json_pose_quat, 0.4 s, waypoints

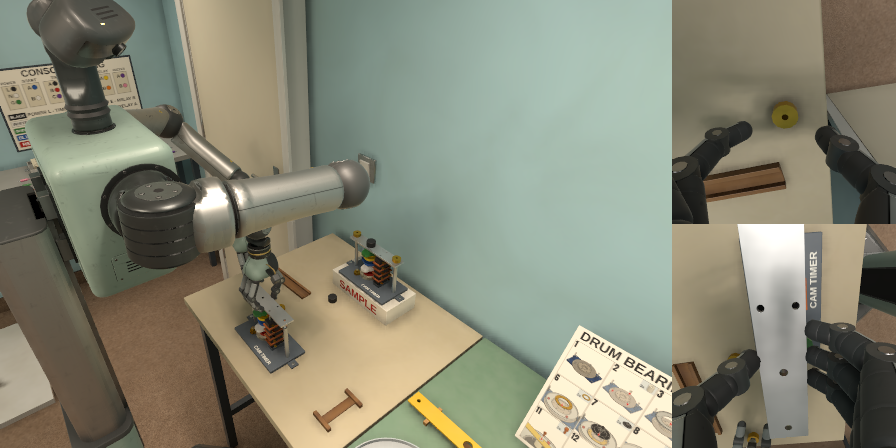R 336 -6 155, -3 -6 -100, -100 -1 3, 35, tips 0 -28 145, 23 25 147, 0 25 147, -23 25 146. L 421 279 53, 0 0 -100, 23 97 1, 52, tips 0 35 145, 23 -102 129, 0 -34 146, -23 -102 129. Base. Camera -56 -811 939, 53 66 -53, 78 -62 0
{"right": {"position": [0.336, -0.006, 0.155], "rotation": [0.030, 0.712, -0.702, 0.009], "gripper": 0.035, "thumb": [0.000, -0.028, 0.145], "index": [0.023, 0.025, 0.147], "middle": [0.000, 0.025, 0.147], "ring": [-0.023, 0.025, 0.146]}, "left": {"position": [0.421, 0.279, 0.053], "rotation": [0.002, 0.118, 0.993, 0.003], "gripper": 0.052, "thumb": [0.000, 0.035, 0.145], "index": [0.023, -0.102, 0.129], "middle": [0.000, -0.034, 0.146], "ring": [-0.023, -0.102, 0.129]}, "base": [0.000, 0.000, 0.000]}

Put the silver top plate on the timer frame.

{"right": {"position": [0.336, -0.006, 0.147], "rotation": [0.034, 0.712, -0.702, 0.007], "gripper": 0.021, "thumb": [0.000, -0.016, 0.141], "index": [0.023, 0.019, 0.145], "middle": [0.000, 0.018, 0.145], "ring": [-0.023, 0.018, 0.145]}, "left": {"position": [0.421, 0.279, 0.052], "thumb": [0.000, 0.036, 0.145], "ring": [-0.023, -0.103, 0.129]}}
